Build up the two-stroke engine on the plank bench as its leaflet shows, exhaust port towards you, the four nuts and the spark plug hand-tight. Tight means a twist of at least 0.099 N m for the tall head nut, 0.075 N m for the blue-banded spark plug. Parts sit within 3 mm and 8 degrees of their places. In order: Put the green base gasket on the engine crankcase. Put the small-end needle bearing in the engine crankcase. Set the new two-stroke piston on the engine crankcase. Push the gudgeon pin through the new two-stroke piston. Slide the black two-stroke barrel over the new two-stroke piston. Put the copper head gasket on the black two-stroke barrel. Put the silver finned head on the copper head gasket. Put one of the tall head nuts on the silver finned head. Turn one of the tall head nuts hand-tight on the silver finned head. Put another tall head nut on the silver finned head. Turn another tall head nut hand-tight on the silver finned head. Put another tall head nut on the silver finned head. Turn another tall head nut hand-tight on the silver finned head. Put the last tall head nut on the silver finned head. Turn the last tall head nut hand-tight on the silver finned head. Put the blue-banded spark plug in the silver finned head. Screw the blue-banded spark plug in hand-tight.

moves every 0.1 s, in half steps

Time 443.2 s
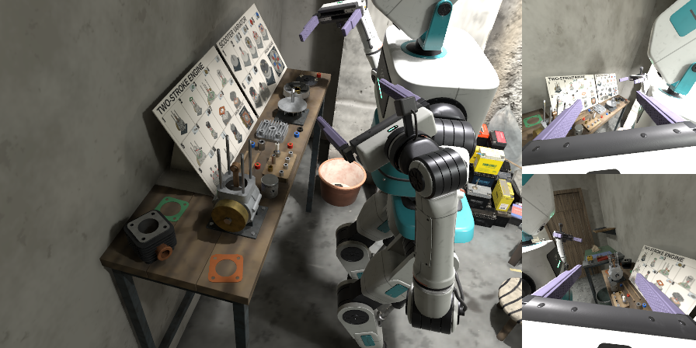C540 R548621548453516413419532550128e616674591 L547606426473514595586458530128e581669355

hold
hold
R497500498
R494500494501498498500e489500503
R490498489499496497500e481498504
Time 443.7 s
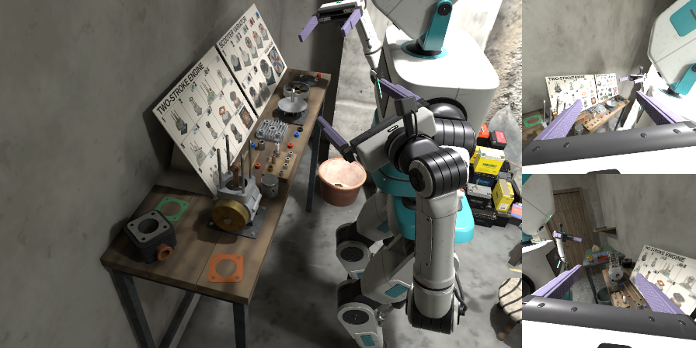C540 R548621547454517413419532549128e615674591 L547606426473514595586458531128e581669355

R485498486499496497500e476498504
R482498484500494496500e471496505
R480496478500494496500e465492507
R476496473503494495500e461492506
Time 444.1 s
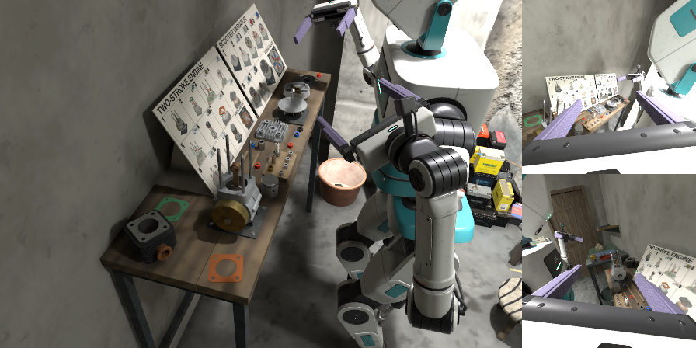C540 R543620543459519411418535545128e609673592 L547606426473514595586458531128e581669355

R474496470503492495500e455488507
R472494466504492493500e451484510
R471496463507494493500e449480510
R471496460510494492500e447476509
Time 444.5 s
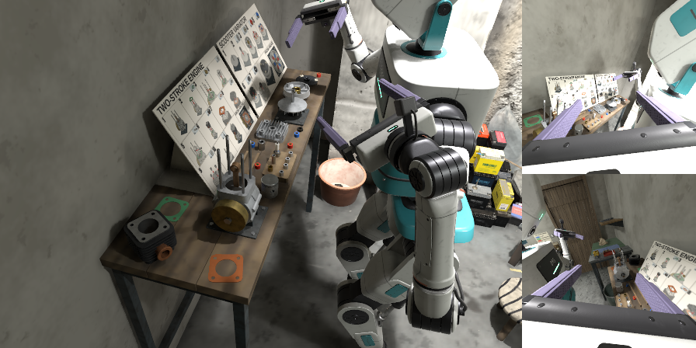C540 R537619535466525410417537542128e598669594 L547606426473514595586458531128e581669355

R471496456510494492500e445472508
R469498455513496491500e445468508
R469502455515496491500e447462509
R470504458517498492500e450456509
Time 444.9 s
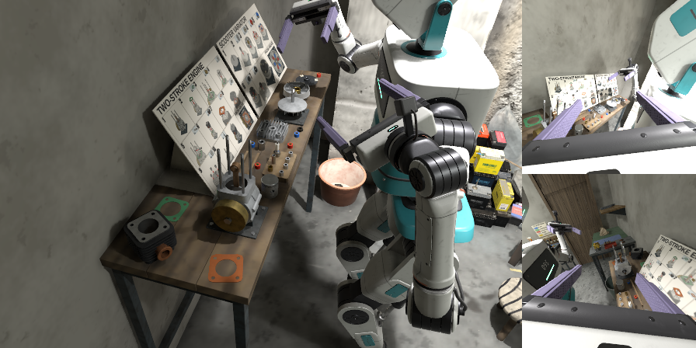C540 R530619525472537412418539543128e585661597 L547606426473514595586458531128e581669355

R469506459520502491500e451450510
R469508462520504491500e457448508
R469510466521508492500e463442510
R468512473523510493500e468440510
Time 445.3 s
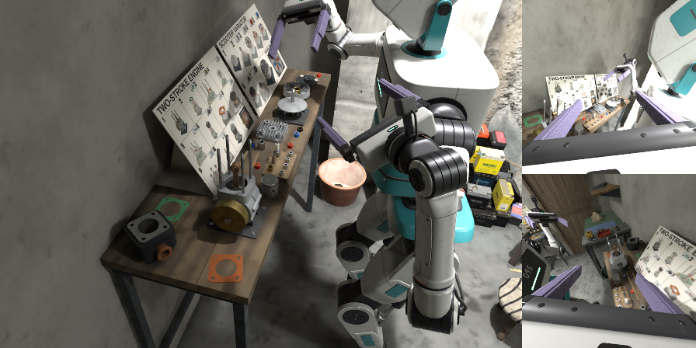C540 R523622517472554420423536552128e575649599 L547606426473514595586458531128e581669355

R468514480525512494500e470440507
R465514488524514496500e479440508
R465516495523516498500e487440509
R466516502523518498500e492440509
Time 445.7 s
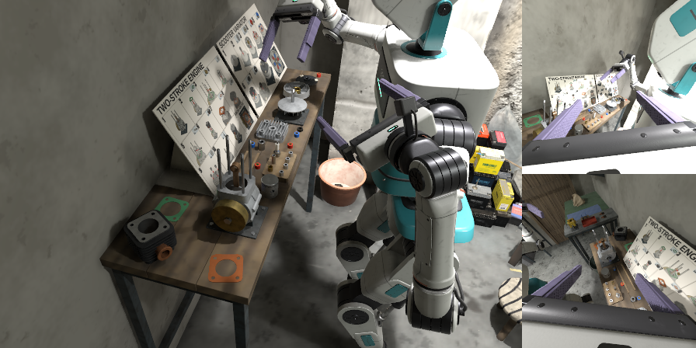C540 R516625515466568435430528566128e570635600 L547606426473514595586458531128e581669355

R465514511522520499500e496440507
R465510518520522498500e500444507
R467508522519522500500e501448506
R469508528518522502500e505452503 Le499500502
